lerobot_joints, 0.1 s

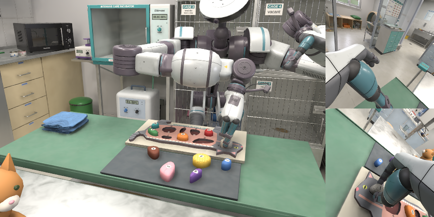R joints 128 27 -94 114 56 -103 99, 711 -12 53, -6 -14 -99, 95 -32 -1, 12, tips 21 34 153, 23 78 155, 8 55 79. L joints 96 61 -29 143 46 -103 121, 650 252 311, 61 -43 -66, -61 -79 -5, 119, tips 21 13 152, 30 -130 154, 6 -130 154. Torso joints 269. Camera 1588 -154 473, -94 -9 -33, -10 99 0
{"right_j1.pos": 127.8, "right_j2.pos": 27.4, "right_j3.pos": -93.6, "right_j4.pos": 113.6, "right_j5.pos": 55.8, "right_j6.pos": -103.3, "right_j7.pos": 99.0, "right_grip.pos": 10, "right_thumb_x.pos": 21.1, "right_thumb_y.pos": 33.9, "right_thumb_z.pos": 153.3, "right_index_x.pos": 23.3, "right_index_y.pos": 78.4, "right_index_z.pos": 154.9, "right_middle_x.pos": 8.5, "right_middle_y.pos": 55.1, "right_middle_z.pos": 79.5, "left_j1.pos": 95.9, "left_j2.pos": 61.2, "left_j3.pos": -29.0, "left_j4.pos": 142.7, "left_j5.pos": 45.9, "left_j6.pos": -103.3, "left_j7.pos": 121.0, "left_grip.pos": 100, "left_thumb_x.pos": 21.3, "left_thumb_y.pos": 13.5, "left_thumb_z.pos": 151.9, "left_index_x.pos": 29.9, "left_index_y.pos": -129.6, "left_index_z.pos": 153.6, "left_middle_x.pos": 5.8, "left_middle_y.pos": -130.1, "left_middle_z.pos": 154.5, "t1.pos": 268.8}

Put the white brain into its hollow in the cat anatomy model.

{"right_j1.pos": 127.4, "right_j2.pos": 27.4, "right_j3.pos": -93.8, "right_j4.pos": 113.6, "right_j5.pos": 55.4, "right_j6.pos": -103.2, "right_j7.pos": 99.1, "right_grip.pos": 0, "right_thumb_x.pos": 22.3, "right_thumb_y.pos": 44.6, "right_thumb_z.pos": 151.1, "right_index_x.pos": 24.5, "right_index_y.pos": 68.5, "right_index_z.pos": 152.8, "right_middle_x.pos": 8.5, "right_middle_y.pos": 55.1, "right_middle_z.pos": 79.4, "left_j1.pos": 95.9, "left_j2.pos": 61.2, "left_j3.pos": -29.0, "left_j4.pos": 142.7, "left_j5.pos": 45.9, "left_j6.pos": -103.2, "left_j7.pos": 121.0, "left_grip.pos": 100, "left_thumb_x.pos": 21.3, "left_thumb_y.pos": 13.5, "left_thumb_z.pos": 151.9, "left_index_x.pos": 29.9, "left_index_y.pos": -129.5, "left_index_z.pos": 153.6, "left_middle_x.pos": 5.8, "left_middle_y.pos": -130.0, "left_middle_z.pos": 154.5, "t1.pos": 268.8}
